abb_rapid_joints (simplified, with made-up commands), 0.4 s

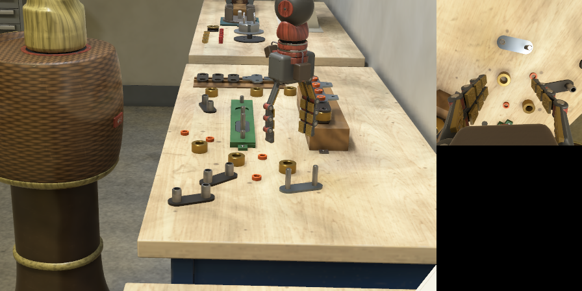R joints 19 40 20 72 1 47 24, 690 -218 107, 0 2 -100, -70 -72 -1, 89. Torso joints 328. Base. Camera 891 -1743 623, -22 92 -34, 97 23 1
MoveAbsJ [18.8,40.5,20.5,72.4,1.4,46.8,24.4], v10, fine, tool0;
g_MoveTo 88.9;
Set_torso [328.0];
Set_base [0.0,0.0,0.0];

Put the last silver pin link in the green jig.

MoveAbsJ [22.7,51.7,16.1,59.8,0.5,51.7,34.9], v300, fine, tool0;
Set_base [0.1,-0.1,0.0];
